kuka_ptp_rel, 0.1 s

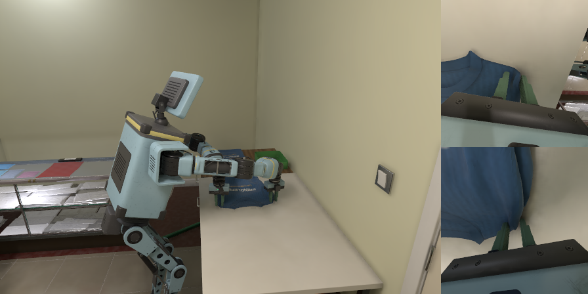R joints 103 24 -103 47 -85 72 -57, 643 -272 14, -1 1 -100, 98 -18 -1, 23. L joints 100 -12 -105 83 79 -76 -28, 349 -147 15, 0 -1 -100, -81 59 0, 23. Torso joints 440. Base. Camera -340 -1368 875, 47 81 -34, 86 -50 -1

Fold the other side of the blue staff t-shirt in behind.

R: PTP_REL {A1 0.01, A2 0.12, A3 0.01, A4 0.21, A5 0.02, A6 0.01, A7 0.05}
R: GRIP(22.9)
L: PTP_REL {A1 -0.01, A2 -0.07, A3 0.02, A4 -0.16, A5 0.12, A6 -0.10, A7 -0.11}
L: GRIP(23.3)
